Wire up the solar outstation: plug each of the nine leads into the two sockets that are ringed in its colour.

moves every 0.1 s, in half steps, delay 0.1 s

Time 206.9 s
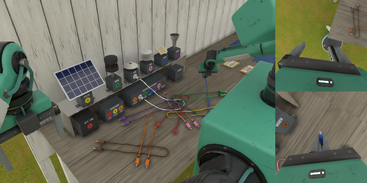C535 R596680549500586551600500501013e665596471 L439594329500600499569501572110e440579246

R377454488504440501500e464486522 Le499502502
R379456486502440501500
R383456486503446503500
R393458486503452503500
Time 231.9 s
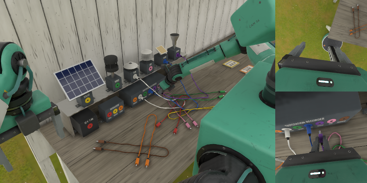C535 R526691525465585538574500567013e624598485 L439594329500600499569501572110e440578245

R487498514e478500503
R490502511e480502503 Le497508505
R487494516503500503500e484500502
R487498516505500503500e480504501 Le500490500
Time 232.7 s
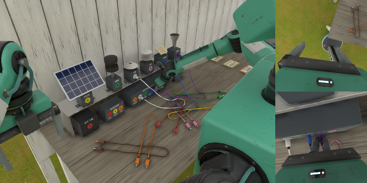C535 R521691530468588536574500567013e616597486 L439594329500600499569501572110e440579245

R491502513508500508500
R493500512500500500500
R499500504500500500500
R504500499508500506500e510498499
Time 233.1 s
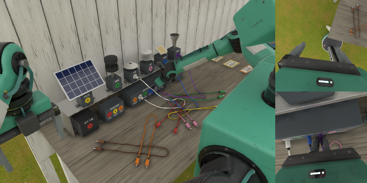C535 R521691530466586538574500567013e617597486 L439594329500600499569501572110e440578246

R505500497
R503498497
hold
hold
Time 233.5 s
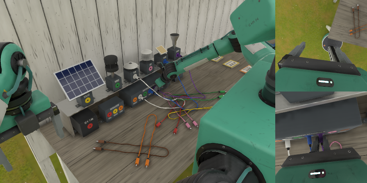C535 R521691530464584540574499567013e618596486 L439594329500600499569501572110e440578245

R501498498500500502511
hold
R503498497
hold
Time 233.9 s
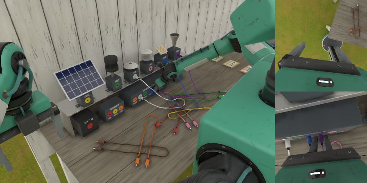C535 R522691530464584540574500567024e618596486 L439594329500600499569501572110e440578245

R503494497
R512476482500498502500
R520454466500494502500
R523432451500484500500
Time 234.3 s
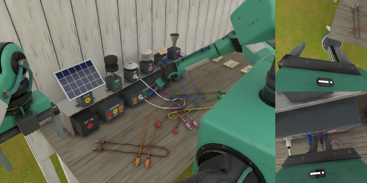C535 R523688528463584540573500568024e624595485 L438594329500600499569501572110e440578245

R517420438500472498500
R504418418500460500500e551464489
R491422401498452500500e536462489
R479440384498446499500
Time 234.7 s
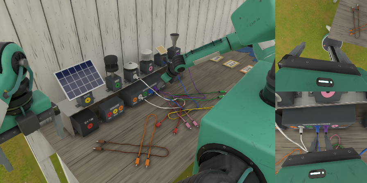C535 R525672513455584531556500583024e635587483 L439594329500600499569501572110e440578245

R469460372499442496500
R463474365500438498500
R463484365498436499500e467486506
R463490365498434499500e457484509
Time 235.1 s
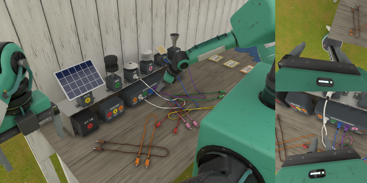C535 R519665487447585510517499599024e634584483 L439594329500600499569501572110e440579246

R461492363500432498500e443488510
R463498365500432498500e435496510
R464498367498432499500e422500510
R466500368500432498500e413504508
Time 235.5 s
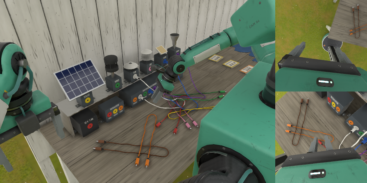C535 R511663459450585484468499595024e621582485 L439594329500600499569501572110e440579245

R466504368500432500500e404508504
R466508368500434500500
R465512371500436500500
R462520374500440500500e381528487
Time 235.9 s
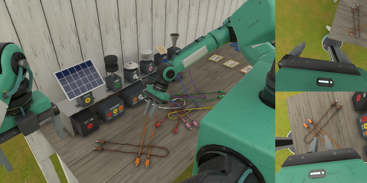C535 R503665431465586463427500569024e599585485 L439594329500600499569501572110e440579245

R462532384500446500500e377532478
R465552410500452500500e390548472
R469570436500458500500e408562472 Le499500502
R478578460500468500500e431568474
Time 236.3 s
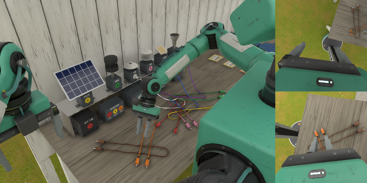C535 R494674409482586453407500536024e576594480 L438594329500600499569501572110e440579246

R484566477500476502500e451554477
R496558484500486502500
R497540488500492502500
R500522494
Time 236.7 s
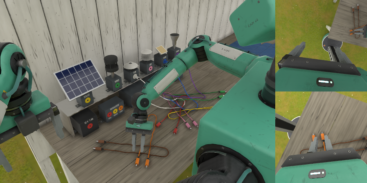C535 R491688404489586451402500521024e568604476 L438594329500600499569501572110e440578245

hold
hold
hold
hold
hold
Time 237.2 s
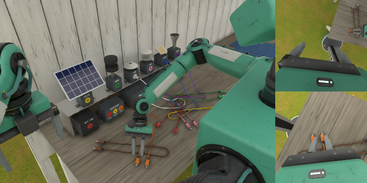C535 R491690403489586451402500521024e568604476 L438594329500600499569501572110e440578245

R502498501
hold
hold
R504498501
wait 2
R499522496500502500500
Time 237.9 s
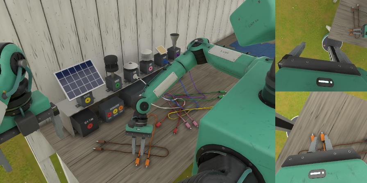C535 R491690403489586451402500521024e568604476 L438594329500600499569501572110e440578245

R495544495
R497552495e482528488
R500544498e485522489
R502532500e492522492
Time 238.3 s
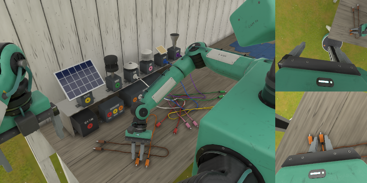C535 R490699403489586451402500521024e566610474 L438594329500600499569501572110e440579245

R502520500
R502508500
hold
R504502499502500500476
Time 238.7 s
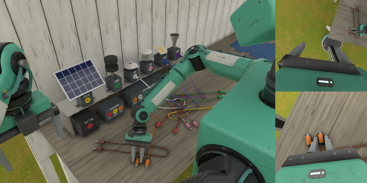C535 R490702403489586451402500521024e565611474 L439594329500600499569501572110e440578245

hold
hold
hold
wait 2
R507472502500504498500
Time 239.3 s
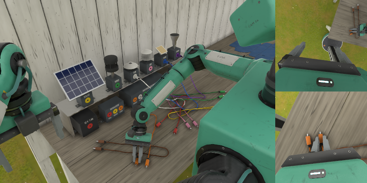C535 R490702403489587452402499522013e565611474 L438594329500600499569501572110e440578245

R508440506500510498500
R510408514500526500500e531436523
R516400523498542500500e546420527
R520402546498556500500e566410531 Le500496500
